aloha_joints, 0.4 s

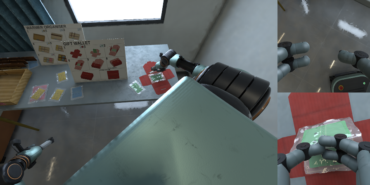R joints -11 51 85 43 -53 123, 455 -565 844, 39 -15 -91, -53 -84 -9, 0, tips 0 -7 130, 12 1 131, -12 4 131. L joints -13 15 124 17 -75 87, 468 252 934, 56 -12 -82, -21 -98 0, 40, tips 0 29 130, 12 -28 131, -12 -28 131. Torso joints 803. Base. Camera 102 -47 1548, 37 -34 -87, -68 -74 0
[-0.221, 0.259, 2.167, 0.301, -1.313, 1.516, 0.32, 0.000, 0.029, 0.130, 0.012, -0.028, 0.131, -0.012, -0.028, 0.131, -0.185, 0.893, 1.492, 0.751, -0.929, 2.153, 0.00, 0.000, -0.007, 0.130, 0.012, 0.001, 0.131, -0.012, 0.004, 0.131, 0.803, 0.000, 0.000, 0.000]

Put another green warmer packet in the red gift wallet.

[-0.221, 0.259, 2.167, 0.301, -1.313, 1.516, 0.32, 0.000, 0.029, 0.130, 0.012, -0.028, 0.131, -0.012, -0.028, 0.131, -0.223, 0.910, 1.521, 0.752, -0.915, 2.184, 0.00, 0.000, -0.004, 0.128, 0.012, -0.002, 0.129, -0.012, 0.003, 0.130, 0.803, 0.000, 0.000, 0.000]
